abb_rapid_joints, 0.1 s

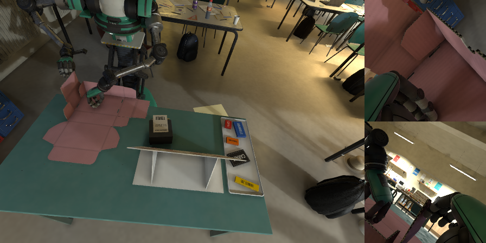R joints 49 80 -83 131 -63 -38 126, 465 -159 889, 68 33 -65, 59 28 76, 73, tips 15 3 124, 20 91 125, 4 91 125, -13 91 122, -27 89 109. L joints 65 23 -66 73 82 -59 -56, 564 -3 796, 17 0 -99, 0 100 0, 0, tips 11 -44 119, 23 -44 122, 3 -50 125, -12 -51 122, -28 -53 109. Torso joints 231. Base. Camera 1220 448 1557, -62 6 -78, -7 99 13
T_ROB_R: MoveAbsJ [49.1,79.6,-83.4,130.7,-63.5,-37.5,126.3], vmax, fine, tool0;
T_ROB_R: g_MoveTo 73.0;
T_ROB_R: Set_thumb [14.8,2.9,124.1];
T_ROB_R: Set_index [20.5,90.9,125.4];
T_ROB_R: Set_middle [3.7,90.8,125.2];
T_ROB_R: Set_ring [-12.7,91.0,121.9];
T_ROB_R: Set_little [-27.0,88.8,109.2];
T_ROB_L: MoveAbsJ [65.1,23.0,-66.0,73.0,82.2,-58.7,-56.2], vmax, fine, tool0;
T_ROB_L: g_MoveTo 0.0;
T_ROB_L: Set_thumb [11.0,-43.9,119.1];
T_ROB_L: Set_index [22.8,-44.5,122.3];
T_ROB_L: Set_middle [2.7,-50.3,125.3];
T_ROB_L: Set_ring [-12.2,-50.5,121.6];
T_ROB_L: Set_little [-27.9,-53.3,109.3];
Set_torso [231.1];
Set_base [0.0,0.0,0.0];

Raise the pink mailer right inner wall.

T_ROB_R: MoveAbsJ [49.7,77.9,-83.0,131.8,-58.2,-37.4,120.6], vmax, fine, tool0;
T_ROB_R: g_MoveTo 73.7;
T_ROB_R: Set_thumb [14.8,2.7,124.0];
T_ROB_R: Set_index [20.9,91.8,125.3];
T_ROB_R: Set_middle [3.8,90.3,125.2];
T_ROB_R: Set_ring [-12.0,90.7,121.9];
T_ROB_R: Set_little [-27.9,92.2,108.0];
T_ROB_L: MoveAbsJ [64.7,22.8,-66.3,72.4,81.9,-58.3,-56.5], vmax, fine, tool0;
T_ROB_L: Set_thumb [9.7,-41.9,119.9];
T_ROB_L: Set_index [26.3,-53.7,126.1];
T_ROB_L: Set_middle [2.3,-51.8,126.0];
